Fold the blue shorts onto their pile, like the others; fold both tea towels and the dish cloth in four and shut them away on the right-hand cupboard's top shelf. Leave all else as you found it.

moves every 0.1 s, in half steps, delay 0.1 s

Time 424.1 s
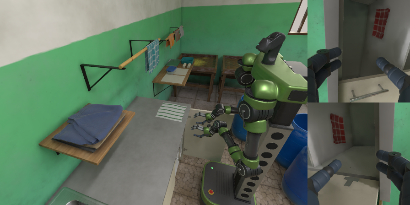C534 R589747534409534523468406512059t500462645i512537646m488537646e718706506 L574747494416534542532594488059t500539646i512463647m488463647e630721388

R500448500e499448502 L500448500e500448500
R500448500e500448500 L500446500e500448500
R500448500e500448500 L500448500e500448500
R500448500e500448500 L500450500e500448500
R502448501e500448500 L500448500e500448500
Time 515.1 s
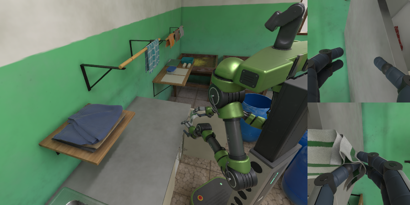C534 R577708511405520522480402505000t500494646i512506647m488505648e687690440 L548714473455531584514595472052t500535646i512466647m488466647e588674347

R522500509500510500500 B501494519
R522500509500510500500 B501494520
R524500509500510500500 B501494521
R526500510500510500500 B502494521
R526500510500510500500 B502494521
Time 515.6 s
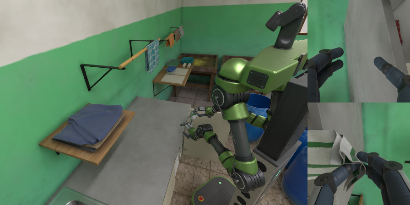C534 R576709511405521522480402505000t500494646i512506647m488505648e690689443 L546714468449531580517595474052t500535646i512466647m488466647e595674346

R526500510500512500500 B501493522
R526498510500512500500 B501493523
R528498511502512501500 B501493523
R530500511500512500500 B502493524
R528500511500512500500 B502493524
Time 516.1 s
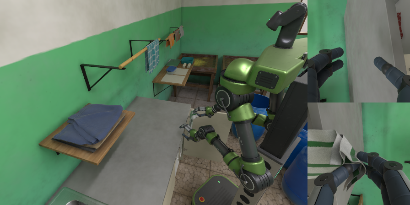C534 R577708511405521522480402505000t500494646i512506647m488505648e693688446 L544714463442531575519595475052t500535646i512466647m488466647e603674345

R528500511500512500500 B502493524
R528500511500512500500 B501493524
R530500511500512500500 B501493525
R530498511500512500500 B501493525
R530500511500512500500 B502493525
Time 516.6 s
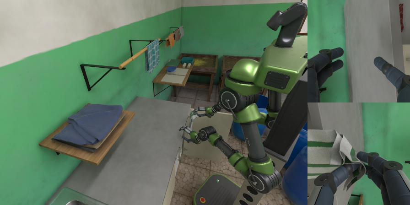C534 R576709511405521522480402505000t500494646i512506647m488505648e696687450 L542714457435531570521595477052t500535646i512466647m488466647e612674345

R530500511500512500500 B502493525
R529500513500512500500 B502492526
R529500513500514500500 B501492526
R530498511499514502500 L502500501 B502492525
R532500510500512500500 B502493525
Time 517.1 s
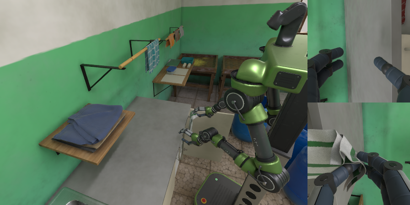C534 R576709511405521521480402505000t500494646i512506647m488505648e699684455 L541714451429531563523595479052t500535646i512466647m488466647e622674346

R530500511500512500500 B502493525
R527500513500512500500 B501493526
R527500513502514501500 B501493525
R530500511502512501500 B501493525
R530500511500512500500 B502493524
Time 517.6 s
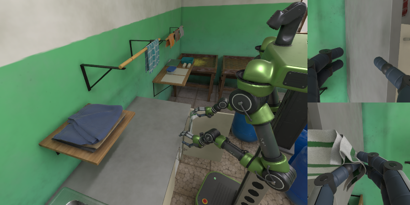C534 R576708511405520522480402505000t500494646i512506647m488505648e702682460 L541714444423531556525595481052t500535646i512466647m488466647e630674347

R530500511500512500500 B502492524
R527500513500512500500 B502493524
R527500513500512500500 B501493524
R526500510500512500500 B501493524
R526500510500512500500 B501493523
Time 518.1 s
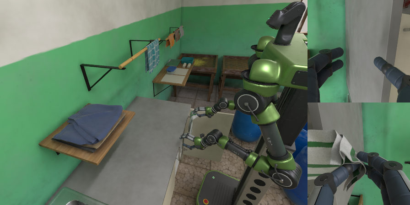C534 R576709511404521521480402505000t500494646i512506647m488505648e705679465 L541714438418531549527595484052t500535646i512466647m488466647e639674350

R526500510500512500500 B502494522
R525500512500510500500 B502494522
R524500511500510500500 B501494521
R524500511500510500500 B501494521
R524500509500510500500 B501494520
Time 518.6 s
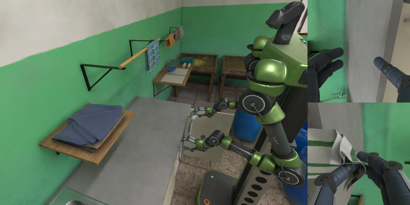C534 R576709511404521521480402505000t500494646i512506647m488505648e707676471 L541714432415531542528595486052t500535646i512466647m488466647e647674353

R524498509500510500500 B501494520
R522500509500510500500 B501494519
R521500508500510500500 B502495518
R520500510500510500500 B501495517
R518500509500508500500 B501495517
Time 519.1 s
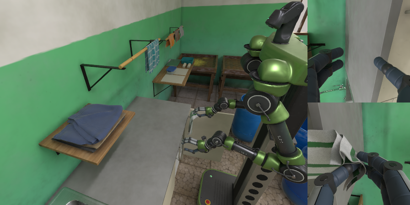C534 R576708510405521521480402505000t500494646i512506647m488505648e709672478 L542714428412531536529595488052t500535646i512466647m488466647e653674356

R519500507500508500500 B501495516
R519500507499508502500 B501496515
R517500506500508500500 B501496514
R514500508500506500500 B501496513
R512500507500506500500 B501496513
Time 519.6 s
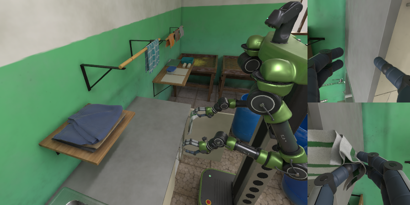C534 R576709510405520522480402505000t500494646i512506647m488505648e710670484 L543714424410531531529595490052t500535646i512466647m488466647e658674359

R512500507500506500500 B500497512
R513500505 B500497511
R511500504500504500500 B501497509
R511500504500504500500 B501497509
R507500505500504500500 B501498508
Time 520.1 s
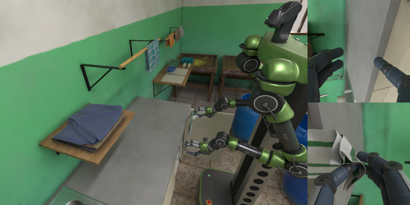C534 R576708510404521521480402505000t500494646i512506647m488505648e710668488 L544714421409531527530595491052t500535646i512466647m488466647e662674361

R507500505500504500500 B500498507
R507500503500504500500 B500498506
R507500503 B500498505
R506500502500502500500 B500499504
B500499503
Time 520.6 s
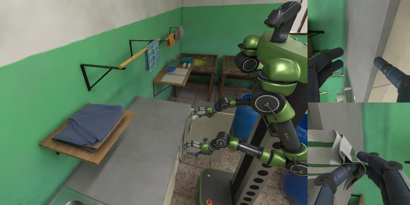C534 R576708511405520521480402505000t500494646i512506647m488505648e711666492 L545714420408531525530595492052t500535646i512466647m488466647e664674362

R500500500
R500500500
hold
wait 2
R500504500 L500504500
R500510500e500512500 L500510500e500510500
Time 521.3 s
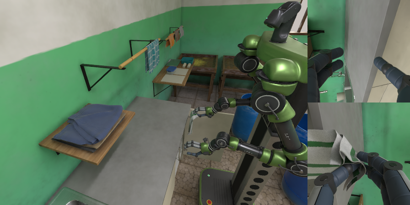C534 R577708511405520522480402505000t500494646i512506647m488505648e711666493 L545714419408531524530595492052t500535646i512466647m488466647e664674363

R498520499e500520500 L500520500e500520500
R498528499e500530500 L500528500e500530500
R498534499e500536500 L498534499e500536500
R500542500e500544500 L498542499e500544500
R500548500e500550500 L499548502e500550500
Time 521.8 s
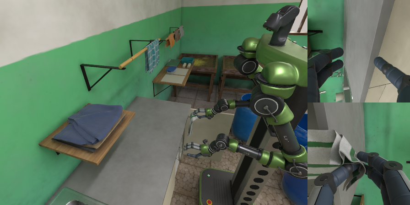C534 R576713511404520521480402505000t500494646i512506647m488505648e711671493 L545719419408531524530595492052t500535646i512466647m488466647e664679363

R500556500e500552500 L499556502e498552499
R500562500e498552499 L499562502e498552499
R499562502e498552499 L498562499e499550502
R499554502e498552499 L500556500e500550500
R500550500e500552500 L500550500e502550501
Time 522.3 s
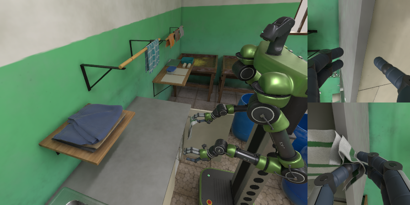C534 R577725511405520522480402505000t500494646i512506647m488505648e711682493 L545731420408531524530595492052t500535646i512466647m488466647e664690363

R500552500e500552500 L500552500e500552500
R500552500e500552500 L500552500e500552500
R498550499e500552500 L500550500e500552500
R498550499e500552500 L500550500e500552500
R498552499e500552500 L500552500e500552500
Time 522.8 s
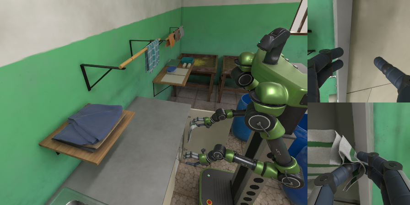C534 R577737511405520522480402505000t500494646i512506647m488505648e711693493 L545742420408531524530595492052t500535646i512466647m488466647e664701363

R500552500e500552500 L500552500e500552500
R500552500e500552500 L500554500e500552500
R500552500e500552500 L498552499e500552500
R500550500e500552500 L498550499e500552500
R500552500e500552500 L498552499e500552500
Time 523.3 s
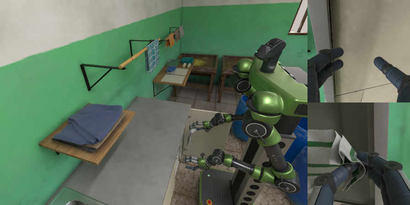C534 R577748511405520521480402505000t500494646i512506647m488505648e711704493 L545754419408531524530595492052t500535646i512466647m488466647e664712363

R500552500e500552500 L499552502e500552500
R500552500e500552500 L499552502e500552500
R500550500e500552500 L500550500e500552500
R500552500e500552500 L500552500e500552500
R499552502e498552499 L500552500e500552500
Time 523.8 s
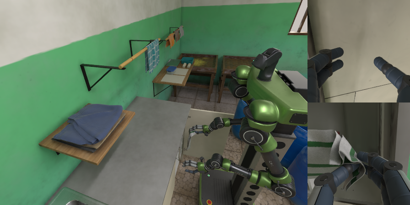C534 R577760511405520522480402505000t500494646i512506647m488505648e711716493 L545765420408531524530595492052t500535646i512466647m488466647e664724363

R497550501e498552499 L500550500e500552500
R498552499e498552499 L500552500e500552500
R500550500e500552500 L500550500e500552500
R500554500e500552500 L500554500e500552500
R500550500e500552500 L500550500e500552500
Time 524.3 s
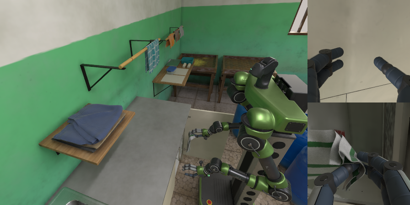C534 R576771511405520521480402505000t500494646i512506647m488505648e711727493 L545777419408531524530595492052t500535646i512466647m488466647e664735363

R500552500e500552500 L500552500e500552500
R500552500e500552500 L500552500e500552500
R500552500e500552500 L500552500e500552500
R500550500e500552500 L498552499e500552500
R500552500e500552500 L498552499e499552502
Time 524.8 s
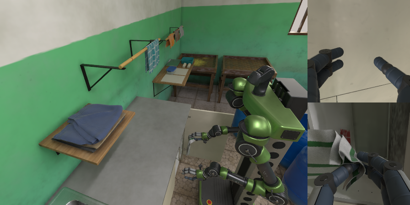C534 R577782511405520522480402505000t500494646i512506647m488505648e711739493 L545788419408531524530595492052t500535646i512466647m488466647e664747363

R500554500e500552500 L497552501e499552502
R498554499e498552499 L499552502e500552500
R497550501e498552499 L500550500e500550500
R500550500e500550500 L500550500e500550500
R500548500e500550500 L500550500e500550500
